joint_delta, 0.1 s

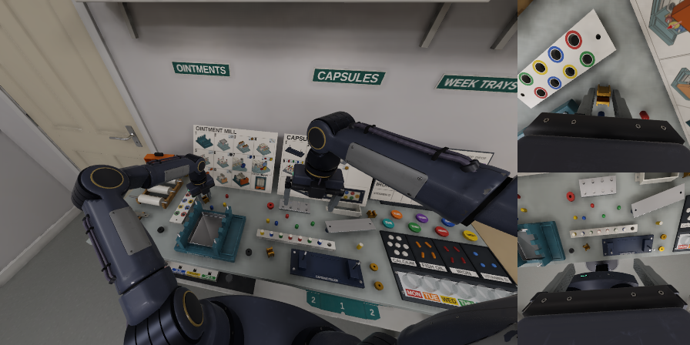R joints -31 15 7 94 -18 84 41, 371 -65 301, 0 0 -100, 0 -100 0, 110. L joints 40 50 38 80 -55 64 66, 530 366 20, 0 0 -100, 78 -62 -1, 32. Torso joints 586. Base. Camera 54 16 705, 71 13 -69, 18 -98 0

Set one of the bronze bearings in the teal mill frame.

L505498502503503493502468 B500500500
